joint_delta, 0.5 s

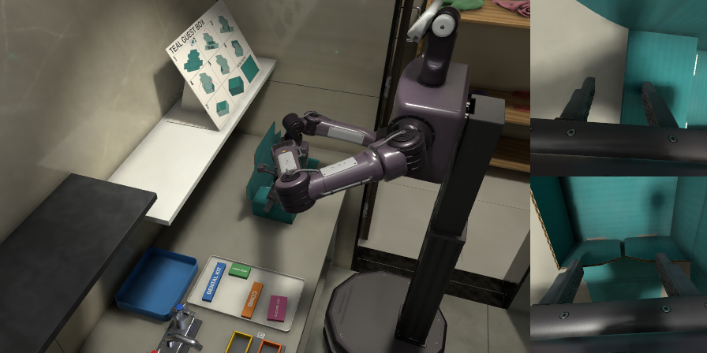R joints 12 -6 -5 89 -37 -105 -49, 488 -127 86, 0 -8 -100, 100 3 0, 83. L joints 74 37 -100 102 -61 -36 150, 493 123 104, 37 1 -93, 2 -100 0, 53. Torso joints 829. Base. Camera 52 1225 1276, 29 -69 -66, -93 -37 -2

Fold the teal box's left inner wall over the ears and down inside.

R493509493496499519508499 L488494502491535503478513 T499
